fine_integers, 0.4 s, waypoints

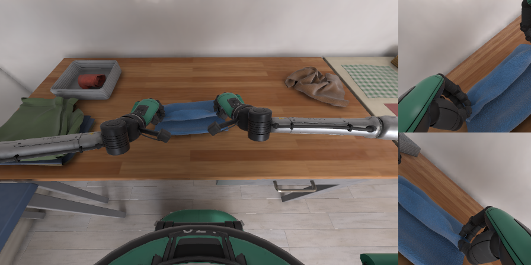R 495 -72 855, 35 14 -93, 89 25 37, 1, tips 15 44 122, 20 60 125, 4 60 125, -13 54 122, -28 56 109. L 474 140 853, 39 -9 -92, -91 13 -40, 0, tips 17 -45 122, 20 -58 126, 4 -53 125, -13 -49 122, -28 -51 109. Base. Head 0 49. Camera 137 0 1268, 55 0 -84, 0 -100 0
49489,-7194,85454,17390,23223,4833,82,1549,4382,12169,1985,5967,12491,374,5962,12499,-1289,5436,12184,-2760,5580,10927,47429,14028,85265,-18719,21668,-4792,0,1691,-4537,12183,1982,-5846,12597,407,-5329,12456,-1287,-4879,12183,-2802,-5086,10948,0,0,0,-7,8501

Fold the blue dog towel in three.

48521,-7284,83655,17277,23096,5068,0,1901,6778,10916,2023,4211,11770,451,5082,12110,-1290,5481,12185,-2750,5610,10928,46525,13934,83499,-18628,21560,-5006,0,1929,-6993,10852,1957,-3813,11700,492,-4445,12039,-1288,-4874,12184,-2795,-5083,10949,17,1,0,-27,8477
